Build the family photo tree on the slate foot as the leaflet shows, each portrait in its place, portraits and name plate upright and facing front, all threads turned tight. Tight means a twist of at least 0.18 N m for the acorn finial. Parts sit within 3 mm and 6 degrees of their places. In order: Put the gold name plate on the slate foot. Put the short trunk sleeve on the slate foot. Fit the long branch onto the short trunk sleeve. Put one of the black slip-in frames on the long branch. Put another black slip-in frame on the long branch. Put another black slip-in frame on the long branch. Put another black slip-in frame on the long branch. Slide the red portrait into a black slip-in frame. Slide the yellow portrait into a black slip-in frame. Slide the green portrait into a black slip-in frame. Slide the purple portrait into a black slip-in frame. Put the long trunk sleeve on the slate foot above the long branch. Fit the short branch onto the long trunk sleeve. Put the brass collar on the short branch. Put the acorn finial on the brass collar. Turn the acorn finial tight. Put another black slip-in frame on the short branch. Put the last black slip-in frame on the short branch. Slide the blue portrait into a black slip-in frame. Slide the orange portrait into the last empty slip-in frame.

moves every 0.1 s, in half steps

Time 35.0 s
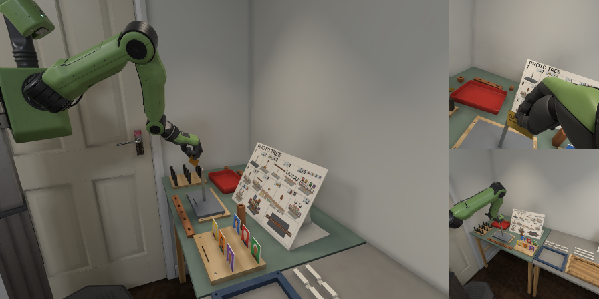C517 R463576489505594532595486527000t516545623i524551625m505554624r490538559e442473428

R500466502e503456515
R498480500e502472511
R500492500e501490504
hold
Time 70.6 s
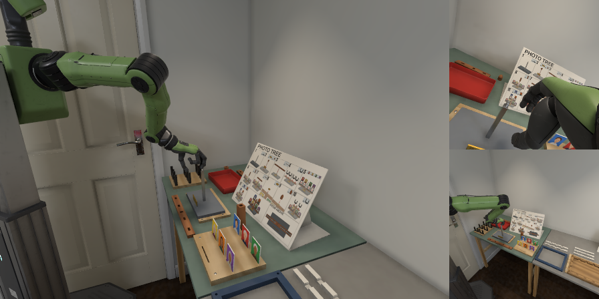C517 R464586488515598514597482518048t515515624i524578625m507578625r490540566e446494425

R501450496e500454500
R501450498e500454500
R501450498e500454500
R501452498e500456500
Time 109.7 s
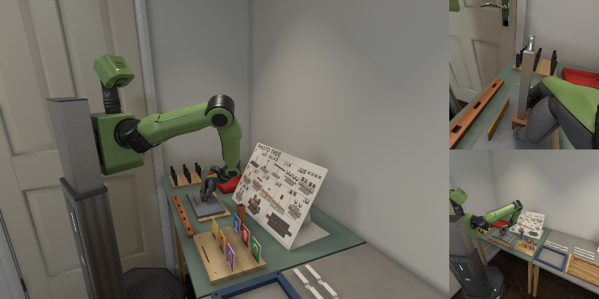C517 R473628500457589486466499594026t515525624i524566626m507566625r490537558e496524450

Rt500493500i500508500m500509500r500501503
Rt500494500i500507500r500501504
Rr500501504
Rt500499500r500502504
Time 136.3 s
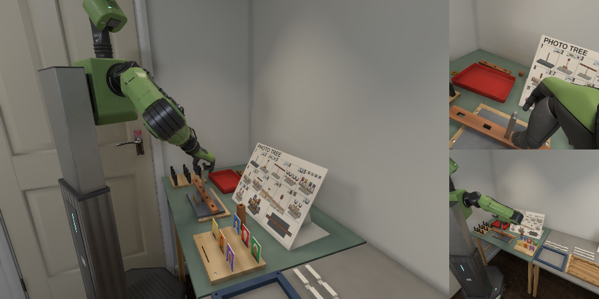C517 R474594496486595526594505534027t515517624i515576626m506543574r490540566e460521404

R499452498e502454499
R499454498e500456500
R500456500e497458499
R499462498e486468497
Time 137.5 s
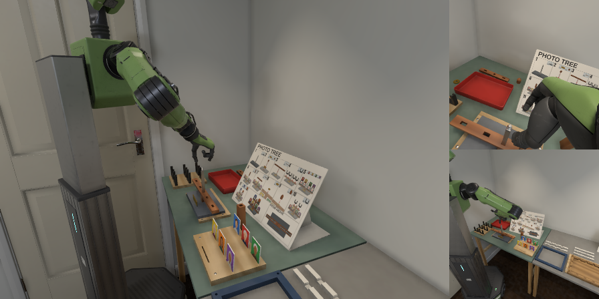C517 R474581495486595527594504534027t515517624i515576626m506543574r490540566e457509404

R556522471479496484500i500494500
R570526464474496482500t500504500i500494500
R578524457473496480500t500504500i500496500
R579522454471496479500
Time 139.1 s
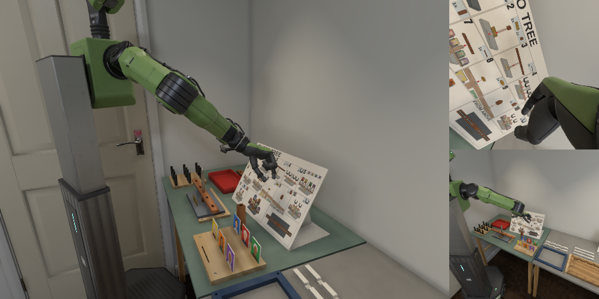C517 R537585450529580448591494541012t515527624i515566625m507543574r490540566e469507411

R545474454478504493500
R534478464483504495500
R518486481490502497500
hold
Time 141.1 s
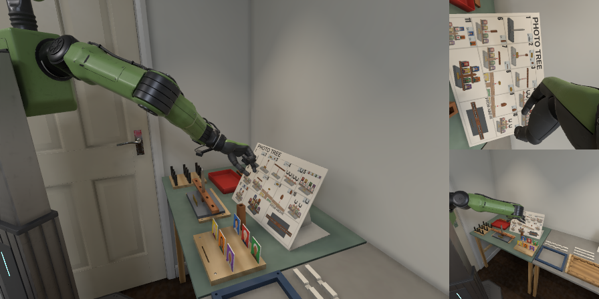C517 R519579453552570450572496569013t515527624i515566625m507543574r490540566e459506400

B449498543
R502502502 B457498535
B467499526
B479499517
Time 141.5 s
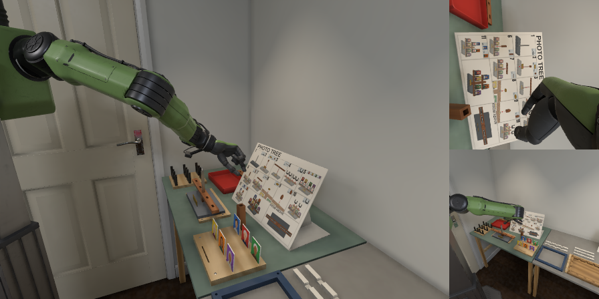C517 R511579454556570456565496576013t515527624i515566625m507543574r490540566e456506396

R502502500 B491499507
B498499506
R502502504 B501499513
B501499525
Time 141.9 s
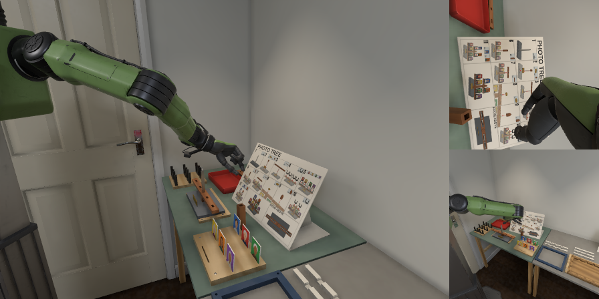C517 R510580458557570458563496578013t515527624i515566625m507543574r490540566e456505397

R498498502 B500499536
B500499546
B500499554
R499500504 B500499562
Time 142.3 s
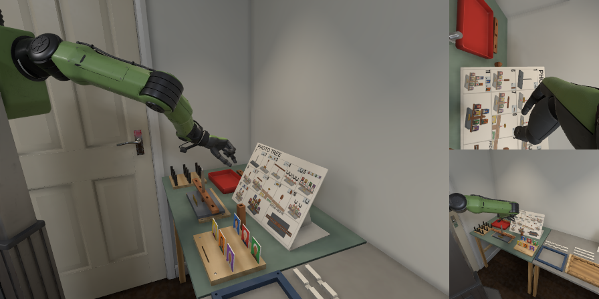C517 R504579479562570465553496585013t515527624i515566625m507543574r490540566e458506412

B500499568
R497500501 B500499574
B500499578
B501499580
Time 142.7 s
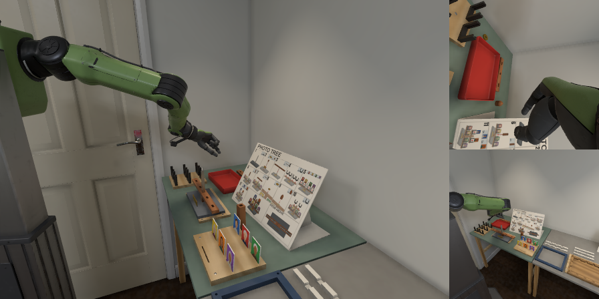C517 R485579518569570481531496595013t515527624i515566625m507543574r490540566e457507439

B501499581
R499500502 B500499581
B500499580
B501499575
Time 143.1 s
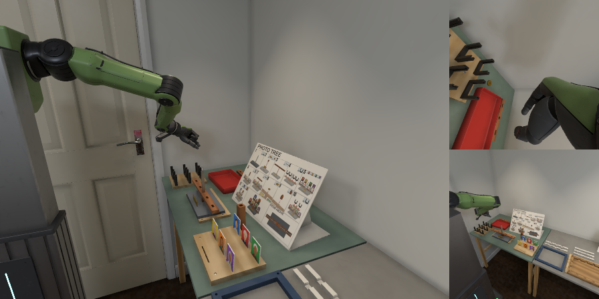C517 R459580551571570497508496600013t515527624i515566625m507543574r490540566e450507467

B501499570
B501499565
B501499558
R502498499 B501499549
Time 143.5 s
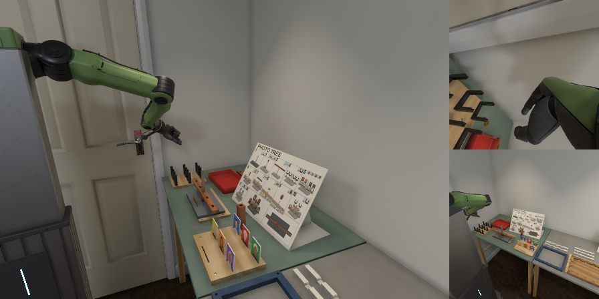C517 R432580572571570511489496599013t515527624i515566625m507543574r490540566e439507488

B500499539
B500499529
R502500496 B501499518
B501499508
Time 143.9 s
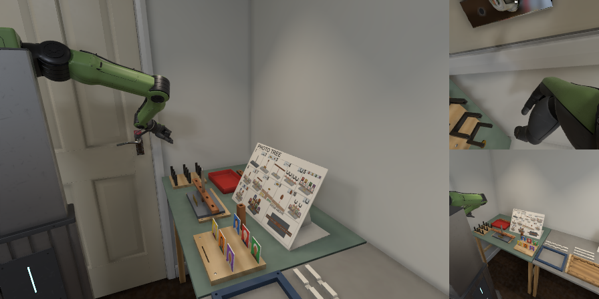C517 R421579578570570516482496598013t515527624i515566625m507543574r490540566e433506498

R502500499
hold
hold
hold
R500500500
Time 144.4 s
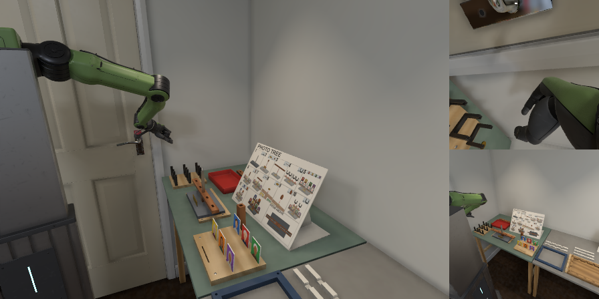C517 R421579579570570516481496598013t515527624i515566625m507543574r490540566e432506499

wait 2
B500500500
R500506500e500506500
R500520500e500520500
R500534500e500536500
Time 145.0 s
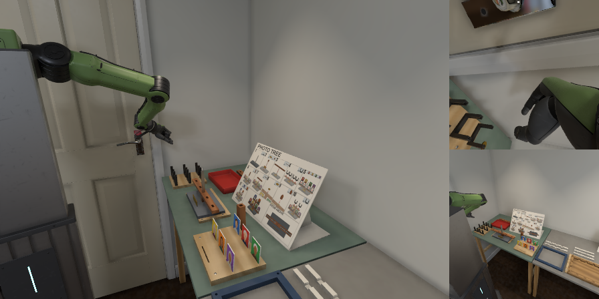C517 R421581579570570516481496598013t515527624i515566625m507543574r490540566e432507499

R500548500e500552496
R498558501e497564492
R497554499e498558494
R497546499e499548498
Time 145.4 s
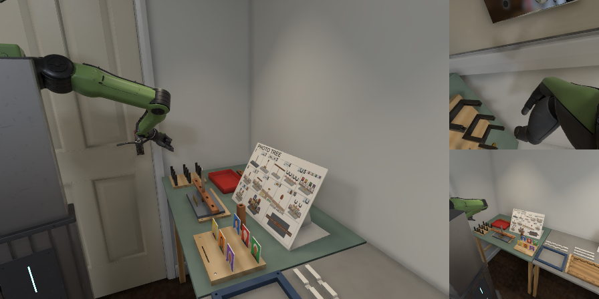C517 R421592579569570515482497598013t515527624i515566625m507543574r490540566e432519498

R499544498e500544500
R499548498e500546500
R500546500e500546500
R500546500e500544500
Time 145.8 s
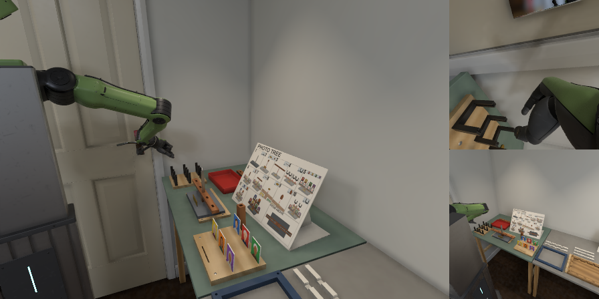C517 R421602579569570515482497598013t515527624i515566625m507543574r490540566e432529498

R500540500e500536504
R497526499e503522508
R497510499
hold
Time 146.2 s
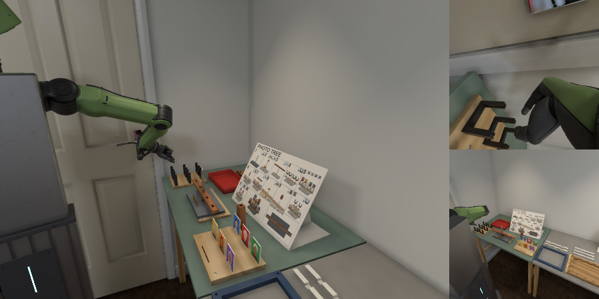C517 R421608579570570516481496598013t515527624i515566625m507543574r490540566e432534499

hold
R496506505497494499500
R490512511496488500500
R485512514496484500500
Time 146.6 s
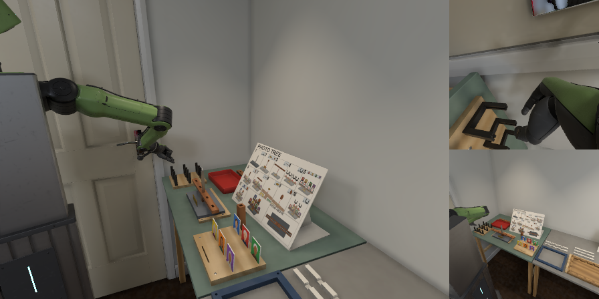C517 R420609580569570518477498597013t515527624i515566625m507543574r490540566e432536498

R484510515496482500500
R486508511496484500500
R491506508497488499500
R494502506
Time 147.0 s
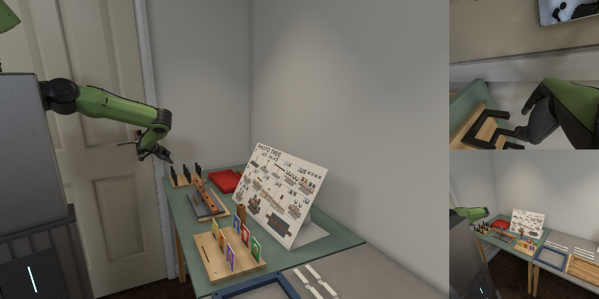C517 R417611582567571523467500595013t515527624i515566625m507543574r490540566e432538497

hold
hold
hold
hold
R499506498e501502502
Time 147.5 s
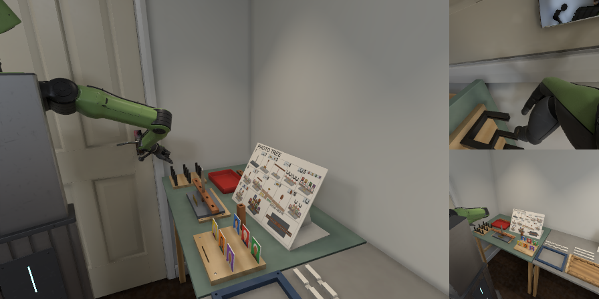C517 R417611583567571524466500594013t515527624i515566625m507543574r490540566e431538497

R499518498e501516502
R500534500e500534500
R500544500e499544498
R500542500e500540500
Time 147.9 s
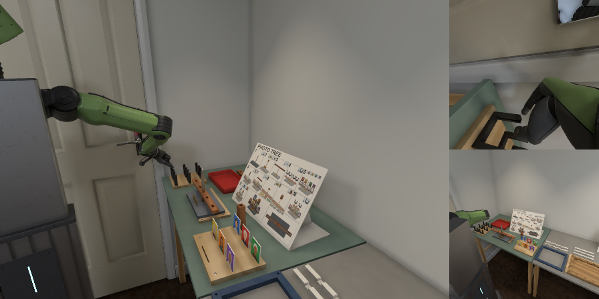C517 R417619583567571524466501594013t515527624i515566625m507543574r490540566e431545497

R500528500e501526502
hold
hold
hold
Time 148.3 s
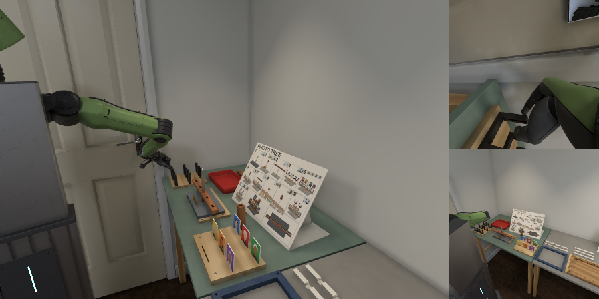C517 R417621583567571524466500594013t515527624i515566625m507543574r490540566e432548497

hold
Rt500501500
Rt500505500i500497500
hold
Rt500504500i500496500
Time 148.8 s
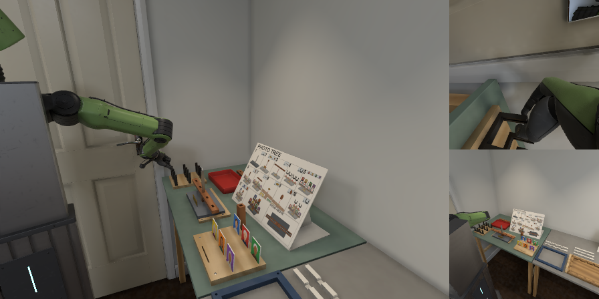C517 R417621583567571524466500594007t515531624i515564625m507543574r490540566e432548497

Rt500504500i500496500
hold
Rt500504500i500496500
Rt500504500i500496500
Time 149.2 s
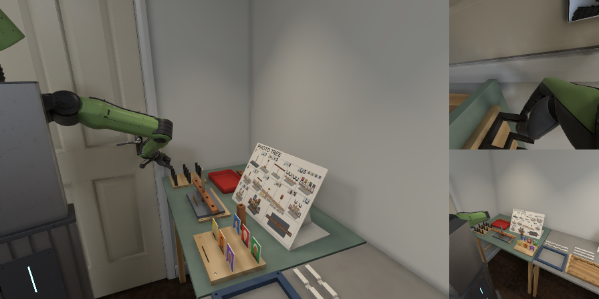C517 R417621583567571524466500594001t515535624i516559625m507543574r490540566e432548497

Rt500504500i500496500
Rt500504500i500496500
Rt501504499i501495499
Rt501511496i502488496m500500498r500500498
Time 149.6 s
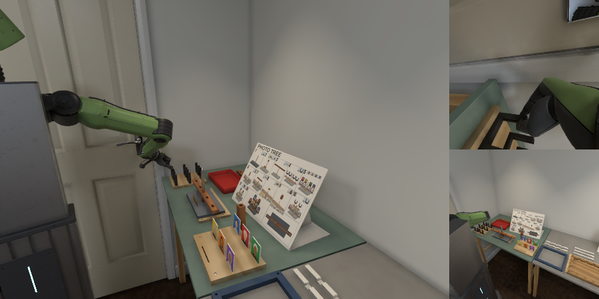C517 R417621583567571524466500594000t515537625i516558626m507543574r490540566e432548497

Rt502518492i503482492m500500497r500500497
Rt502519492i503482492m500500497
Rt502520493i504481492m500500497r500500497
Rt502519493m500500497r500500497
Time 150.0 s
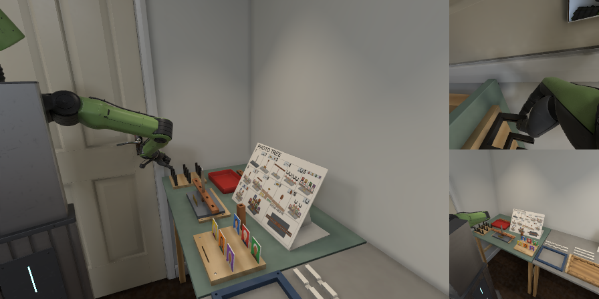C517 R417621583567571524466500594000t516539624i522556626m507543570r490540562e432548497

Rm500500497r500500497
Ri495480491m500500497r500498498
Rr500497498
hold
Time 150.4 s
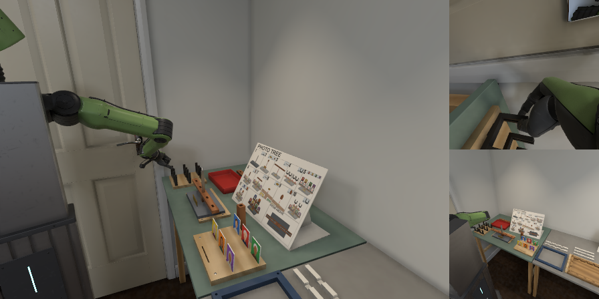C517 R417621583567571524466500594000t513539624i519556626m507543567r490538559e432548497

Rt504519493
R499500498
hold
hold
hold
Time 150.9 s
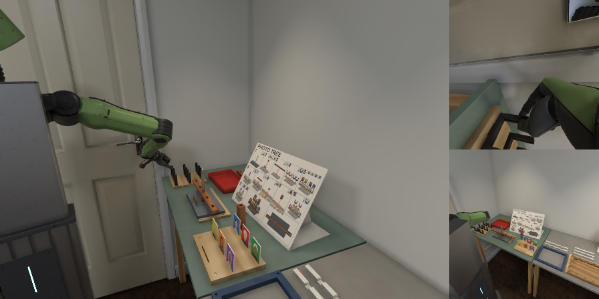C517 R417621583567571524466500594000t513538624i518556625m507543566r490537558e432548497

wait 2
R500498500
R500490500e500488500
R500474500e500472500
R500456500e502454503
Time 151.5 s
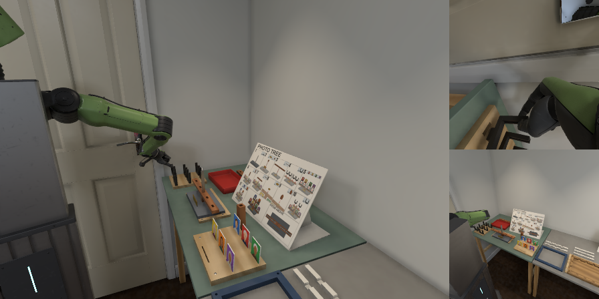C517 R417617583567571524466500594000t512539624i518556625m507543566r490537558e432545497

R499444498e503438508
R499444498e502440506
R500450500e502446503
R500454500e500454500
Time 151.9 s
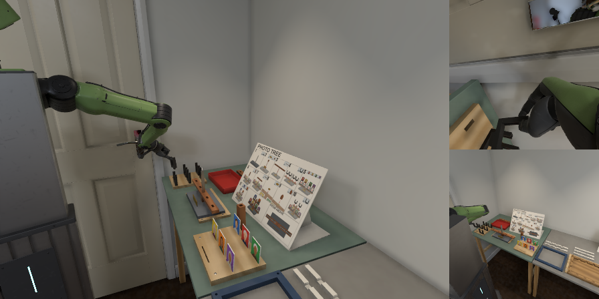C517 R417607583567570524466500594000t511539624i518555625m507543566r490537558e432533498

R500454500e500454500
R500458500e498464497
R500470500e496482491
hold
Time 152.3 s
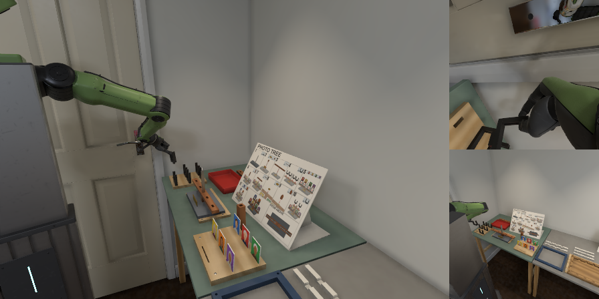C517 R417599583567571524466501594000t511539624i518555625m507543566r490537558e432526497

hold
hold
hold
hold
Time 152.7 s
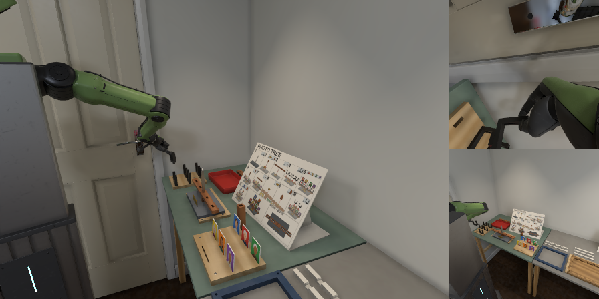C517 R417599583567571524466501594000t511539624i518555625m507543566r490537558e432526497

R511494495498502494500
R528488492499504487500
R543482489497506481500
R551478486497508476500
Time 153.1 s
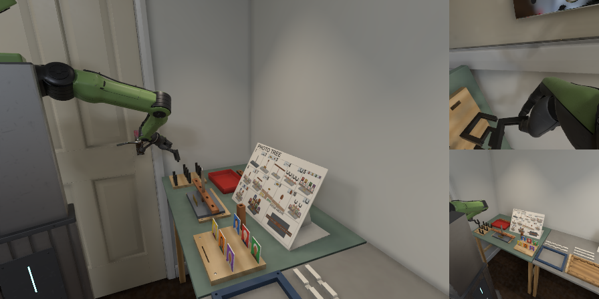C517 R424596581575563520469505595000t511539624i518555625m507543566r490537558e432522499

R551474484497508473500
R548470486499508472500
R542468487499508472500
R537470491498506475500
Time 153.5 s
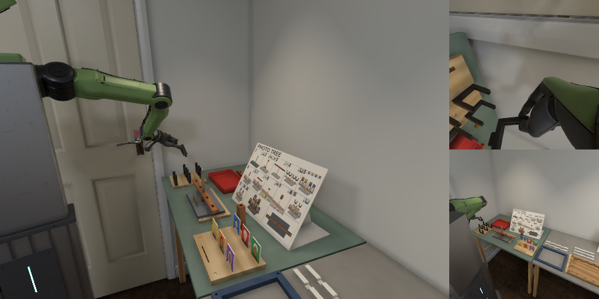C517 R434589578586548515476512596000t511539624i518555625m507543566r490537558e433513503

R529474493499504479500
R520480494499504484500
R511488495501504490500
hold
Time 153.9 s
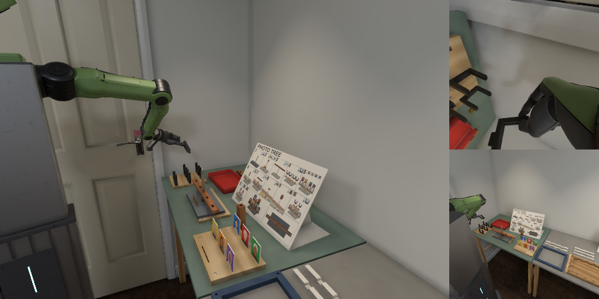C517 R438585577591540513480514597000t511539624i518555625m507543566r490537558e432510505

hold
hold
B497500500
B488500498
B474500496
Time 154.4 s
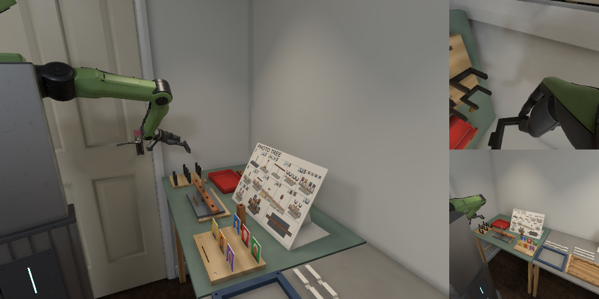C517 R439585576591539513480514597000t511539624i518555625m507543566r490537558e433510503

B461500494
B450500492
B443501491
B438501491
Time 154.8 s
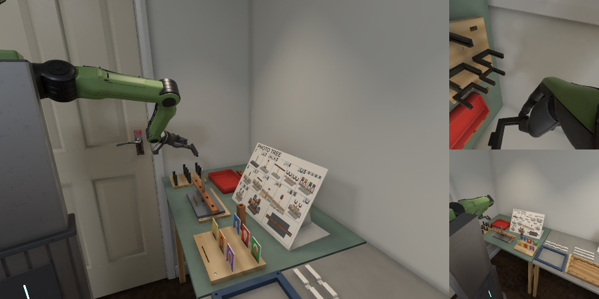C517 R454585557591539511482514597000t511539624i518555625m507543566r490537558e446510485

B437501492
B438500493
B444500494
B452500494
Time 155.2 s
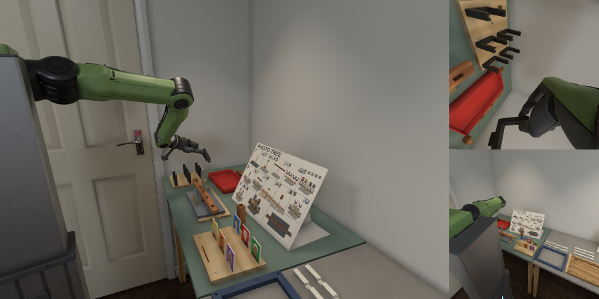C517 R471585532591539510484514598000t511539624i518555625m507543566r490537558e461510461

B463500494
B475500496
B489500498
B498500491
